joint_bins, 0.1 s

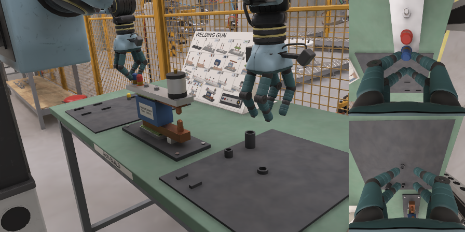R joints 59 93 -69 123 -94 80 31, 360 -385 165, 0 0 -100, -100 0 0, 26, tips 19 -21 131, 19 21 131, -19 21 131, -19 -21 131. L joints 83 55 -92 135 -98 87 -100, 332 147 176, 0 0 -100, -100 1 0, 12, tips 19 13 130, 19 -15 131, -19 -5 127, -19 5 127. Torso joints 805. Base. Camera -129 -778 381, 52 79 -33, 81 -58 -9

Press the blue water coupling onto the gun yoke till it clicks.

128 129 128 129 128 128 128 60 128 128 128 128 128 128 128 128 128 128 128 128 128 128 128 128 129 128 128 1 128 128 128 128 128 128 128 128 128 128 128 128 128 128 128 128
